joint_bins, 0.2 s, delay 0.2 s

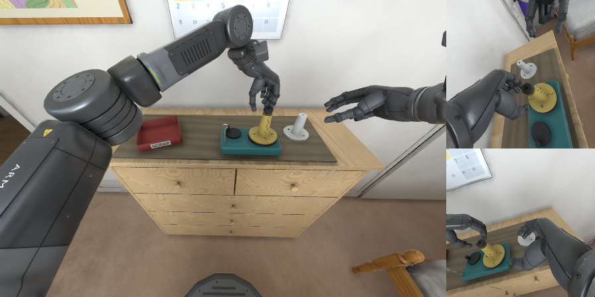R joints 57 66 -12 122 -109 79 -94, 493 -280 196, 36 67 -65, 88 -47 0, 56, tips 15 11 124, 24 82 125, 6 82 125, -10 40 66, -21 39 60. L joints 113 0 -82 50 107 -70 -16, 581 -119 166, 0 0 -100, -38 92 0, 39, tips 15 -21 124, 22 -77 126, 4 -73 126, -13 -73 122, -28 -75 109. Torso joints 208. Base. Camera 144 -4 398, 72 1 -69, 1 -100 -1

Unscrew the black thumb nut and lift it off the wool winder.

130 127 127 128 127 129 129 149 128 128 128 128 128 128 128 128 128 128 128 128 128 128 128 129 137 128 160 124 135 148 95 128 128 128 128 128 128 128 128 128 128 128 128 128 128 128 128 128 128 128
